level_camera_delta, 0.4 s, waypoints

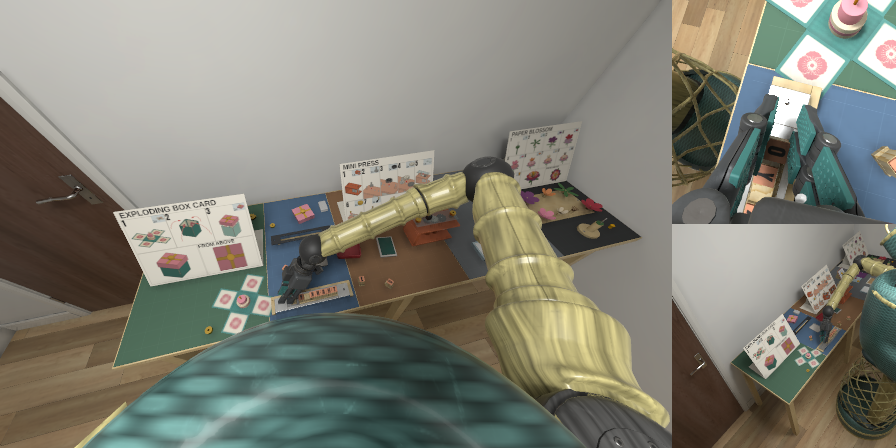R -169 751 287, -45 85 -26, -23 17 96, 21. Base. Camera 820, 0 78 62, 100 0 0

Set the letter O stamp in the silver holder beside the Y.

R507504501500500499495 B500500500
